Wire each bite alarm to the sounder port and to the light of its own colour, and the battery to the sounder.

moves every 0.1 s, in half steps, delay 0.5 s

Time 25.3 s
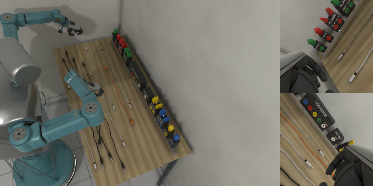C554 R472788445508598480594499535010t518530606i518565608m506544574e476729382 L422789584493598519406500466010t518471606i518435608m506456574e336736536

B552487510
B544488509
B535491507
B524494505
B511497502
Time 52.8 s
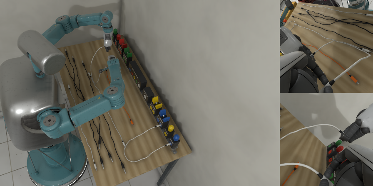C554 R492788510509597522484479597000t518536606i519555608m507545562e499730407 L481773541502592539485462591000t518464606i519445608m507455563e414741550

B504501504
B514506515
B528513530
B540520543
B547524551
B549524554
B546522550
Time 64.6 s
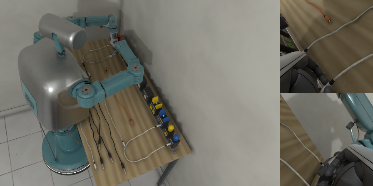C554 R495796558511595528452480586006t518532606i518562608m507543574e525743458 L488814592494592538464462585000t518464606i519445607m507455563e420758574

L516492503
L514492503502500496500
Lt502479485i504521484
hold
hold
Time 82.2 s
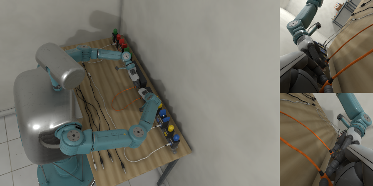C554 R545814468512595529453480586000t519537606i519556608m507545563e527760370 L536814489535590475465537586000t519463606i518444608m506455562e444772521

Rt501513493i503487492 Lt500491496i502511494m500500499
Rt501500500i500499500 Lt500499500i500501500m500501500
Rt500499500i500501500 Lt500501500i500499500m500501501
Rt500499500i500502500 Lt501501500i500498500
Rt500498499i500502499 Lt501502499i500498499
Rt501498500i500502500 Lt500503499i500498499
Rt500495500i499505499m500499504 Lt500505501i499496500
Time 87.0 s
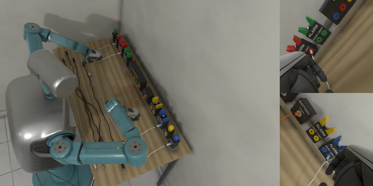C554 R523788402509598481590500544010t518529607i518565608m506544574e525727336 L457807534490598519412500453010t517471606i518435607m506457574e372738521

hold
hold
hold
hold
R500504502
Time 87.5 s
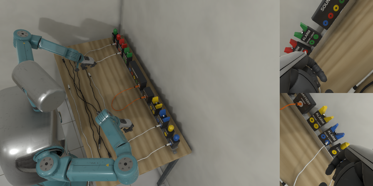C554 R515788389509598481590500544010t518529607i518565608m506544574e516727320 L450806521490598519412500453010t517471606i518435607m506457574e363738504

R500522500 L500510500t500499500i500501500
R502544498 L500520498t501495499i501505499m500500499
R502572498 L502532500t500499500i500501500m500500501
R502592498500502500500e505550516 L502540500498498500500t501495498i501505498m500500499
R502604498 L500544498t500501501i500500501m500500501
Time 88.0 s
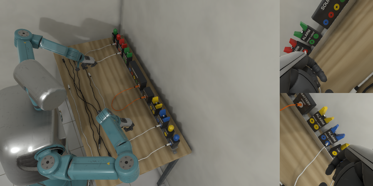C554 R516788390509598481590500544010t518529607i518565608m506544574e516727320 L450807521490598519412500453010t517471606i518435607m506457574e364738505

R502606500500502500500 L500544498500498500500t500499500i500503500m500500499
R500594498 L500540500t500495498i501506498m500500497
R500574498e497542514 L500534500t500501501i500499501m500500501
R500550500 L500526500i499497501
R500532500t500503500i500497500 L500520500m500500502
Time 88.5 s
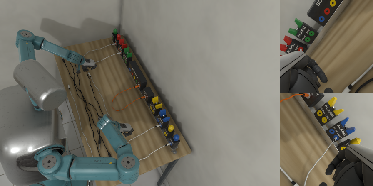C554 R516805389509598481590500543010t518529607i518565608m506544574e517735322 L450814521490598518412500452004t518467605i518439606m506457574e365740506

R500524500t500505500i500495500 L500518500
R500520500i500495500 L500518500t499500500
Ri501495500 L504512504t500497499i501503499
Rt500502500i501495501 L508506506t500499500i500502500
L508508504t500497499i500503499m500500499
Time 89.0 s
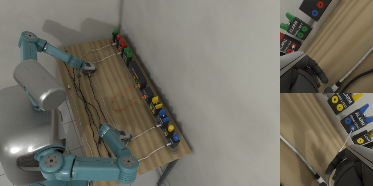C554 R516825389509598481590500543010t518529607i518565608m506544574e517748326 L450823521489598518413500451005t518467606i518439608m506457574e368743507

Rt500502500i500495501 L504514502t500499500i500501500m500499500
Rt500498499i500495500 L500512500t500497500i501505500
Rt500503498i500496498 L500506500t500497501m500500501
Rt501509495i502492495m500500497 Li500504501
R498506498t501514493i502489493 Lt500501499i499500500
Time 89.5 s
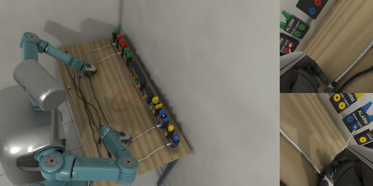C554 R517828389509598481591500542001t518535607i519558608m506544574e517750326 L451826522490598518413500451003t518467606i518440608m506457574e370745507

Rm500500497 Lt501496497i501505498m500500498
Rt501512494m501500497 L498508500t502490495i502509495m500500497
Rm501500497 Lt502487494i502511494m500500497
Rm500500497 Li502511494m500500497
Lm500500497
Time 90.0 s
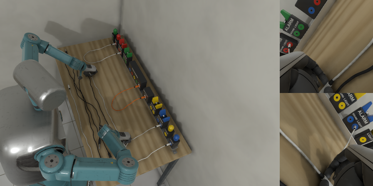C554 R517828389509598481591500542000t518535606i520555607m506544572e517750326 L452827522490598519413500451000t517465607i519443608m506457574e371746508

Rm500500497 Lm500500497
Lm500500497
R498504500 L498500498m500500497
R498502500m500501498 L498492498
R498498500 L498484500i502512494m500500497
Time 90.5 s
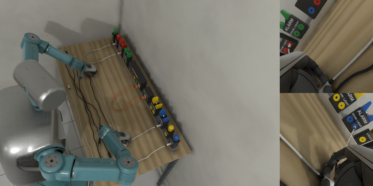C554 R517827389509598482591499542000t517537605i522555607m506544568e517750326 L452828522490598519413500451000t518463605i519444607m506456570e371746508

R496496502 L500478500t501493496i502508496m500500497
R493492512m500501499 L500478500t500496498i500506497
R486488529t502507497i498492496 L500482500m500499498
R480478541t502504498i498495497m500500499e499490544 L500486502
R479466547 L500484502m500499499
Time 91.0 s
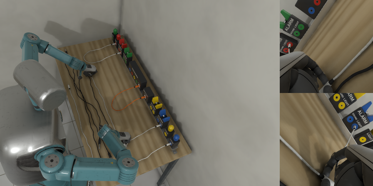C554 R517827389509598481591500542000t517537605i522555607m507544564e517750326 L452827522490598518413500451000t518463606i519444608m507456566e371746508

R482464539 L500484500
R487478525t501505498 L500488500
R495490512
L500498500
hold
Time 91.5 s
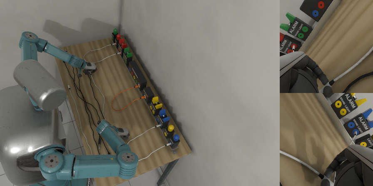C554 R513824395509598481590500543000t517536605i519555608m506545563e517750331 L452822522490598518413500451000t517464606i519445608m507455563e369744507

hold
R498488504500496500500 L511478481498504500500
R496474508500488500500 L524456459498512500500
R498460508500476502500 L538442432498524500500
R502452504500466504500 L551442411498538500500
R508450496502458504500t500505498i501494497e505454446 L562448396496548502500
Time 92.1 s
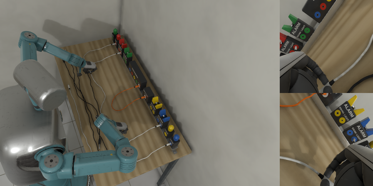C554 R511819400509598481591500543000t517536606i519555608m507545562e516748337 L452820522490598518413500451000t517464606i519445608m507455562e368743507

R513450487502452504500e502450430 L566456390496552502500
R519452479502448506500 L566460388494556502500
R520456473500446506500t500506497i501493495 L566464388494558502500e579526511
R524462471500444506500t500507496i501492494 L567468386494560500500e591524507
R526466468502444506500t501509496i502490494 L567470386494560500500e600524500
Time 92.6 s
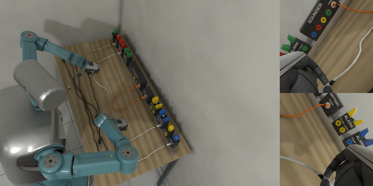C554 R511812402510598482583501556000t517536606i519555608m506545562e517742333 L459809509493598519406499467000t517464606i519445608m507455562e370743508

R528468464502444506500t501510495i502489493 L567474386494560502500e610524494
R530470462502444504500t501511495 L569476386494560502500e615520485
R532474464502444504500t502511494i501489492 L570478388494560500500
R532476464502444504500t502511494i499490493 L570478388494558500500
R532480462500446504500i500489493 L569480386496556500500t500493497i502507496
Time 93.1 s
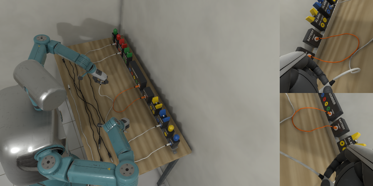C554 R515801397513598488552503585000t516536605i519555608m507545562e516731312 L475799482499599517401497512000t517464606i519445608m507455562e389750511

R534482462500450504500i503488492 L571482386496554500500t500492496i502508495
R534484464502454504500 L572484390496548500500t500491495i502509494
R532486466502458504500 L568488396496542500500t501490495i501510494
R529490474500472504500 L559492414496528498500t502489494i501511493e578490431
R523496483500484502500 L546496437498514498500i501512492
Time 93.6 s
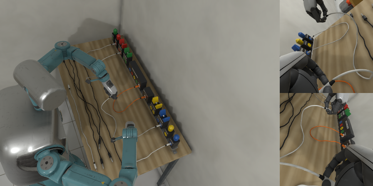C554 R524792387512599498499502600000t515537605i519555608m507545562e510728295 L495792449505599510425497567000t517464606i519445608m507455562e420755505

R516500493t502509496i502489493 L532498464
R510502497t502505498i502492495 L519502481500502500500
Rt501503499i501494496 L510502493t501490495i501511493
Rt501504498i498495497 Lt501494498i501507496
Lt501496498i499505497
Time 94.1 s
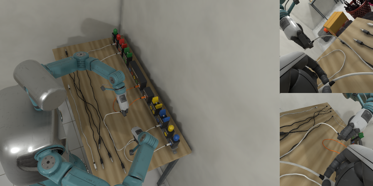C554 R532788378508600503463500593000t515537605i519555608m507545562e509733292 L513788421507600504458499591000t516463605i519444608m507455562e448755486

Ri501494496 Li496503498
Li498505497
hold
hold
hold
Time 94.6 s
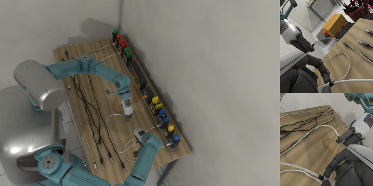C554 R535788377508600504460500592000t515536605i519555608m507545562e510734293 L518788415507600504460499592000t515463605i524446608m507455562e453754480

B503501500
B513502500
R502502502 B528504500
B542507499
B550508499
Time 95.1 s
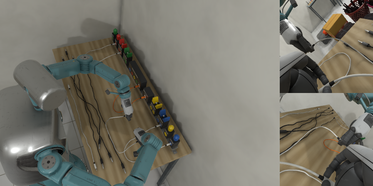C554 R535788377508600504460500592000t515536605i519555608m507545562e510734293 L518788415508600504460499592000t516463605i519444608m507455562e453754481

B550508499
B542507500
B529505500
B513502500
hold
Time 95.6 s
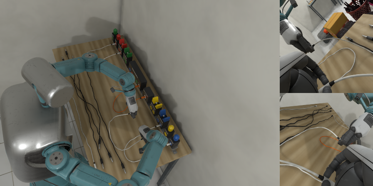C554 R544788383508600504460500592000t515536605i519555608m507545562e519734299 L527788421508600504460499592000t516463605i519444608m507455562e462754487

hold
hold
hold
hold
hold
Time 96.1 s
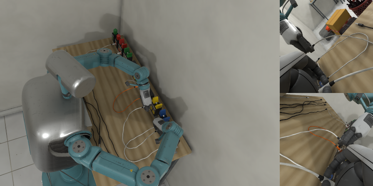C554 R561789394508600503460500592000t515536605i519555608m507545562e536734309 L544789432507600504460500592000t516464605i519444608m507455562e479754497

R504520502500504500500 L504520502500498500500
R510546505500508500500 L512544505500496500500
R517572509498514500500 L518570507500494500500
R523584511498518500500 L523584509500492500500
R525586511500518500500t501505498e509528519 L525586511500492500500i502506496
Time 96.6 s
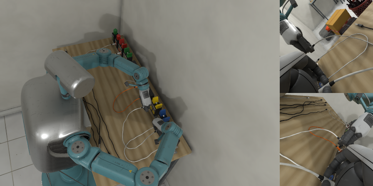C554 R560788393508600503460500592000t515536605i519555608m507545562e535734309 L543788431508600504460499592000t516464605i519444608m507455562e479754497

R523578511500514498500t501507497i501492495 L525578511500494498500
R519558509500508498500t502508496i502491494 L519558509500496498500
R514538505t502509496i502490493 L514536507i500506496
R508518502t502508496i502491494 L508516504
Rt501504498i497497497
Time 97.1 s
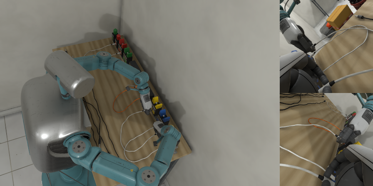C554 R563802395508600502469501595000t515536605i519555608m507545562e536739311 L547801433507600504456499590000t516463605i519444608m507455562e478761495

R500498502t502504498i496498498
Ri497497498
Ri500494497
hold
hold
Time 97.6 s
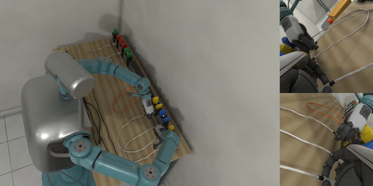C554 R568815397509600501475501597000t514536605i524553607m507545562e538745316 L551815435508600504454500589000t516464605i519445608m507455562e478767492

hold
R506500502500494500500 L506502504
R512500503500488500500 L512502505
R512502505 L514502505
R510502505 L512500505
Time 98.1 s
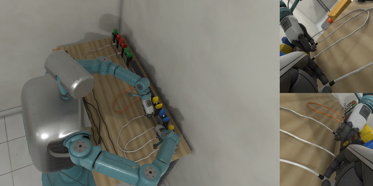C554 R568815397509600501475501597000t515536605i519555608m507545562e538745316 L551815435508600504454500589000t516464605i519445608m507455562e478767492

R508498506 L508498504
R510496503 L508496504
R508494504 L508494504
R506492502 L506492504
R506492502 L504492504
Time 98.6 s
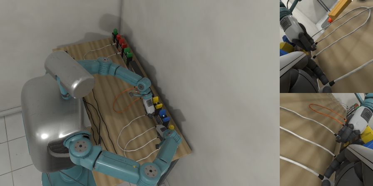C554 R570815398509600502470501595000t515536605i519555608m507545562e539746318 L553815436508600504453500589000t516464605i519445608m507455562e479767491

Rt500506497i501493495 L504496504t500494498i502507496
Rt500507497i502491494 Lt500493497i502509494
Rt500509496i502490493 Lt500491496i502510494
Rt501510496i503489493 Lt500490495i501510493
Rt501514493i502487491m500500501 L502500502502500498500t501486493i502513491m500500501
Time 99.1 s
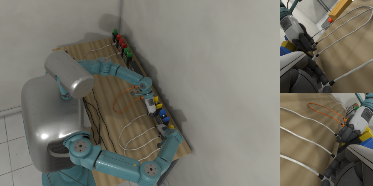C554 R572814399509600502470501595000t516536605i519555608m507545562e539746320 L555814436507600504454500589000t517464605i519445608m507455562e480766490

R506498502504500492500t503521487i503481485 L506500502506500492500t503479487i503519485
R510496501507500482500t504523485i505479482 L512498505509500483500t504477485i504521482
R514494503507500480500t504523485i505478482 L515496509509500483500t504477485i505522482e497492510
R516492507505500484500m500500499 L515494511507500486500e498490508
R521490509503500490500i505478481 L519494513503500490500m500500499
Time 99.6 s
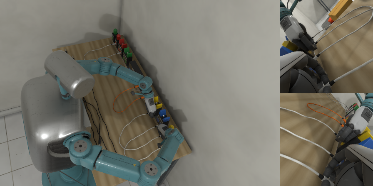C554 R572814399509600502470501595000t515536605i520554608m507545562e539746320 L555814437508600504454500589000t516464605i521445608m507455562e480766490

R525490509 L523494515
R523490509t506523485i505478482 Lt505477484
hold
hold
hold
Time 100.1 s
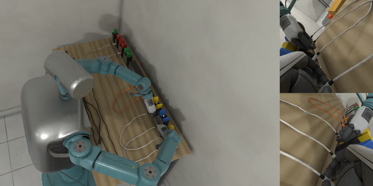C554 R573814398519598505470501595000t515537605i519554608m506545563e538746317 L557814438517598510454499589000t516463605i519445608m507455563e479766492

hold
R516492505 L515494513
R518492507 L517494513
R520490507
L517494515
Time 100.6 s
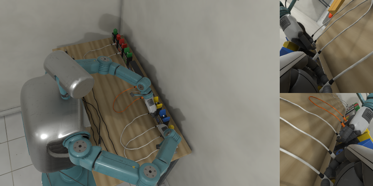C554 R575814399521598505470501595000t517537605i519555609m507545562e539746318 L558814438519598510454499589000t517463606i519445609m507455562e479765491

R518490507 L517494515
hold
hold
R508494502 L506498506
R498498498e497490488 L498500500
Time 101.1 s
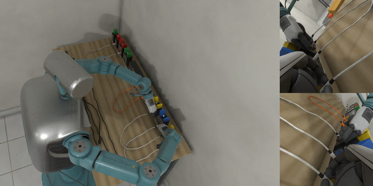C554 R575814399521598505469501595000t517537605i519555609m506545562e539746318 L558814438519598510455499589000t518463606i519445609m507455562e479765491

R496500498 L496500500
hold
R498498498
hold
Rt504518489i504482487 Lt503482489i504518487
Rt501506497i501493496 Lt501494497i501507496
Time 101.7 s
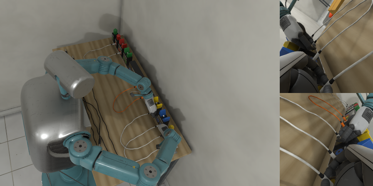C554 R575814399522597506470501595000t516537605i519555609m506545562e539745317 L558814438520597511454500589000t518463606i519445609m507455562e479766492

Rt500499500i500501500 Lt500501500i501500500
Rt500499500 L500500500t500501500i500499500
Rt500498500i500501500 Lt500502500i500498500
Rt501497500i500501499 Lt500503500
Rt501494500i499506499m500499502 Lt500505501i499494499m500501502
Rt501495500i499506498m500499506 Lt500505501m500501506
Rt501499501m500498507 Lt500502501i499496499m500501508
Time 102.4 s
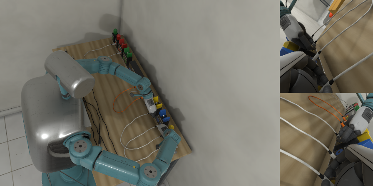C554 R574814399522597506470501595000t515536606i518556610m506545562e538745317 L558814438520597511454500589000t517463606i519444609m507455562e479766492

Ri500501499m500499507 Li500500499m500501507
R498498500i500499500m500500506 L498496500t500499500i500501500m500500506
R494484498t501501500 L494484496i500501500
R488470495t501497500i500503500 L486468495t500503500i499497500
R479464487500506500500t500495500i499504500m500501502 L466458502500494500500t500505500i499496500
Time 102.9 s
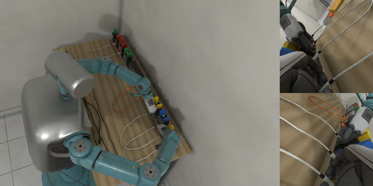C554 R574814399522597506470501595008t516530606i518562608m506544566e538745316 L558814438520597511454500589007t517469606i518438608m507456566e479766492

R473464478500514500500 L447454517500486500500t500504500m500500501
R474460461500526500500i500502500 L428454544500474500500i500498500
R477460445500538502500 L420456571500462500500e429476580
R482460437500548502500 L417460589500452502500
R486462433502552502500e454476435 L420464597498448502500
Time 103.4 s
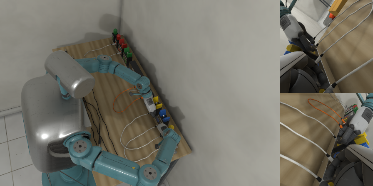C554 R572810398522597506470501596008t518531607i518564608m506543573e538743315 L556810437520597511453500588008t517470607i518436608m507457573e478765493

R492466430502556502500 L424468603498444502500
R498468428500560502500 L428470606500440502500
R502470426500562502500 L430474608500440502500
R506472426500560500500 L430478608500440502500
R506476426500560500500 L430478610500438502500
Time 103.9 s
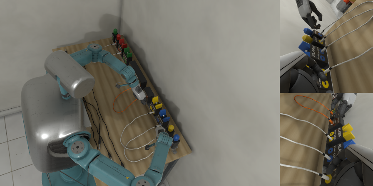C554 R567800385523597499502501600013t517527607i518567608m507544575e530736300 L536798454516597516428500569012t517473607i517434608m507457574e463760511

R508476425500560502500 L432480612500440502500e409468521
R510480423500558502500 L432482612500442502500
R510482423500556502500 L434484612500444500500
R512486423500552500500 L436488612500448500500
R512490427498544500500 L438492608500456502500
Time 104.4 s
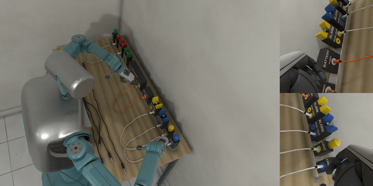C554 R566792365519598489553499585013t517527607i518567608m507544575e517736285 L517791482505598521403500523012t517473607i517434608m507457574e438755524

R510496439498532500500 L447498591500470502500
R509504453500518500500 L460504570500482500500
R506508472500508500500 L477508543500492500500
R503510486 L487510525
hold
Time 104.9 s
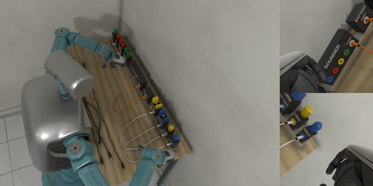C554 R568787345511598483587499549013t517527607i518567608m507544575e508739278 L499787512495598520404500473012t517473607i517434608m507457574e414747527

hold
hold
hold
hold
hold
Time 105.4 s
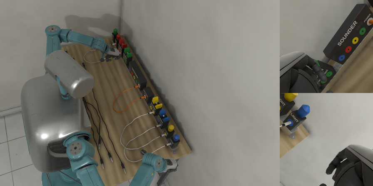C554 R570788336508598481593500538013t517527607i518567608m507544575e503741275 L491788525492598519408500461012t517473607i517434608m507457574e402743526

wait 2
B497502500
B490509500
B481518500
R494496502 L494500502 B472527500
B465534500
B459540500
B457542500
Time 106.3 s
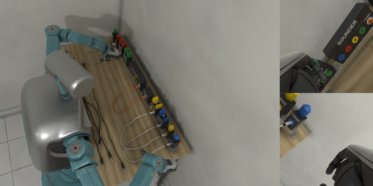C554 R569788336508598481593500538013t517527607i518567608m507544575e502741275 L490788525492598519408500462012t517473607i517434608m507457574e401743526

B456542500
B459540500
B463536500
B470529500
B478521500
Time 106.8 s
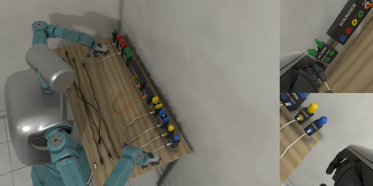C554 R545788345508598481593500538013t517527607i518567608m507544575e482741283 L467788534492598519408500462012t517473607i517434608m507457574e380743533

B487512500
hold
hold
hold
hold
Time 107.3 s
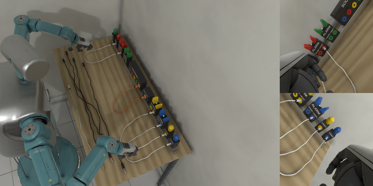C554 R519788355508598481593499538013t517527607i518567608m507544575e454741293 L440788544492598519408500462012t517473607i517434608m507457574e352743544

hold
hold
hold
R498522500 L498522500
R498546498 L496546500500498500500
